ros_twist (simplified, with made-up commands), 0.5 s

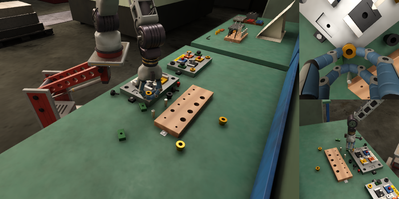R 544 -461 57, -1 2 -100, 97 24 0, 22, tips 18 -18 145, 18 20 146, -18 4 140, -18 -5 140. Base. Camera 553 -1070 503, -1 79 -61, 100 3 2

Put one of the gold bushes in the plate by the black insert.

twist: {linear: {x: 0.000, y: 0.000, z: -0.024}, angular: {x: 0.00, y: 0.00, z: 0.00}}
gripper: {position: 0.007}
thumb: {thumb_x: 0.000, thumb_y: 0.000, thumb_z: 0.000}
index: {index_x: 0.000, index_y: 0.000, index_z: 0.000}
middle: {middle_x: 0.000, middle_y: 0.000, middle_z: 0.000}
ring: {ring_x: 0.000, ring_y: 0.000, ring_z: 0.000}
cmd_vel: {linear: {x: 0.000, y: 0.000}, angular: {z: 0.000}}
